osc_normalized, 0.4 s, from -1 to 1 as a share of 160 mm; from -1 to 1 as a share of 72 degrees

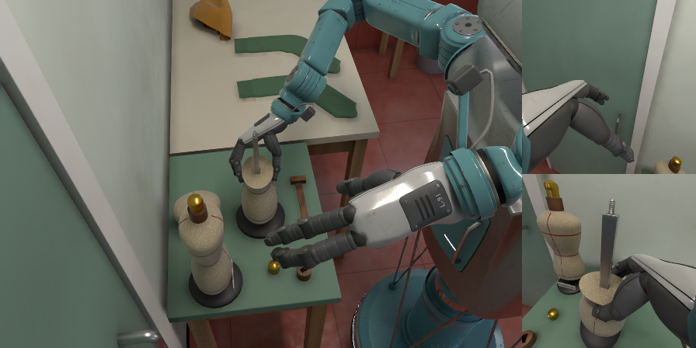R 498 -170 163, 8 57 -82, 99 -13 0, 53, tips 15 12 124, 24 81 125, 6 80 125. L 463 202 558, 59 -46 -67, -74 -64 -21, 96, tips 15 12 123, 21 -106 124, 4 -106 125. Base. Camera 535 466 967, -4 -62 -78, -99 12 -4

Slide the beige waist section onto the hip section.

[0.001, -0.005, 0.007, 0.000, 0.000, 0.000, -0.22, -0.006, -0.108, 0.007, 0.001, 0.060, 0.002, 0.001, 0.060, 0.008, 0.000, 0.000, 0.000, 0.000, 0.000, 0.000, -1.00, 0.000, 0.000, 0.000, 0.000, 0.000, 0.000, 0.000, 0.000, 0.000, 0.000, 0.000, 0.000]
